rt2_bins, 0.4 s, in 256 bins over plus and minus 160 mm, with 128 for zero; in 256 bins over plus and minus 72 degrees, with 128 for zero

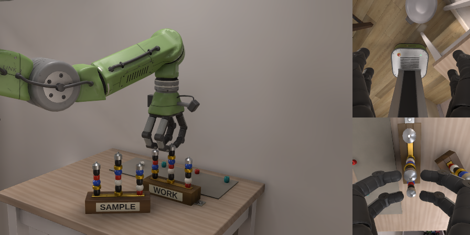R 284 -530 943, 0 0 -100, -74 67 0, 26, tips 19 -21 131, 18 21 131, -18 20 131, -18 -20 130. L 460 -10 987, 0 0 -100, 0 -100 0, 126, tips 18 74 147, 18 -74 147, -18 -74 147, -18 74 147. Base. Camera -658 -377 1253, 96 -18 -23, -18 -98 3

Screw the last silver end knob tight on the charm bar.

0 119 132 128 129 128 202 203 128 128 128 128 128 128 128 128 128 128 128 128 128 128 128 128 128 128 0 128 128 128 128 128 128 128 128 128 128 128 128 128 128 128
